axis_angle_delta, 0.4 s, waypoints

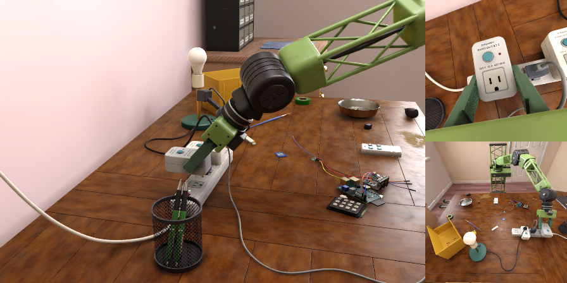R 1269 317 86, 64 -4 -77, -5 -100 1, 53. Base. Camera 1015 1091 453, 24 -90 -37, -97 -26 -2

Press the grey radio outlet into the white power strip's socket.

position: 0.5 -0.4 -1.8; rotation: 0.13 -0.93 -0.35 0.6; gripper: 4.4
base: 0.0 0.0 0.0
